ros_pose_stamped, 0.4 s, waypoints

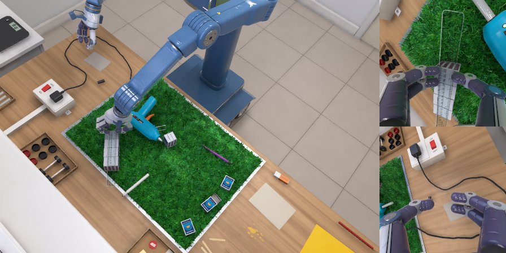R 587 -234 125, 48 7 -88, -27 -94 -22, 29, tips 0 -24 129, 12 22 131, -12 22 130. L 759 103 59, 23 -24 -94, -70 63 -33, 20, tips 0 24 131, 12 -13 131, -12 -13 131. Camera 1082 637 1141, -44 -27 -86, -66 74 10
right_pose: {position: {x: 0.5871, y: -0.2344, z: 0.1254}, orientation: {x: -0.955, y: 0.160, z: -0.236, w: 0.078}}
right_gripper: {position: 0.0285}
right_thumb: {thumb_x: 0.0000, thumb_y: -0.0237, thumb_z: 0.1295}
right_index: {index_x: 0.0115, index_y: 0.0221, index_z: 0.1305}
right_middle: {middle_x: -0.0115, middle_y: 0.0218, middle_z: 0.1305}
left_pose: {position: {x: 0.7587, y: 0.1031, z: 0.0587}, orientation: {x: -0.399, y: 0.901, z: -0.159, w: 0.057}}
left_gripper: {position: 0.0200}
left_thumb: {thumb_x: 0.0000, thumb_y: 0.0239, thumb_z: 0.1307}
left_index: {index_x: 0.0115, index_y: -0.0130, index_z: 0.1310}
left_middle: {middle_x: -0.0115, middle_y: -0.0134, middle_z: 0.1306}

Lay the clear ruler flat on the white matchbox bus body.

right_pose: {position: {x: 0.5872, y: -0.2342, z: 0.1253}, orientation: {x: -0.955, y: 0.160, z: -0.236, w: 0.078}}
right_gripper: {position: 0.0289}
right_thumb: {thumb_x: 0.0000, thumb_y: -0.0236, thumb_z: 0.1295}
right_index: {index_x: 0.0115, index_y: 0.0221, index_z: 0.1298}
right_middle: {middle_x: -0.0115, middle_y: 0.0223, middle_z: 0.1304}
left_pose: {position: {x: 0.7576, y: 0.1038, z: 0.0575}, orientation: {x: -0.399, y: 0.901, z: -0.159, w: 0.056}}
left_gripper: {position: 0.0410}
left_thumb: {thumb_x: 0.0000, thumb_y: 0.0329, thumb_z: 0.1303}
left_index: {index_x: 0.0115, index_y: -0.0291, index_z: 0.1308}
left_middle: {middle_x: -0.0115, middle_y: -0.0265, middle_z: 0.1304}
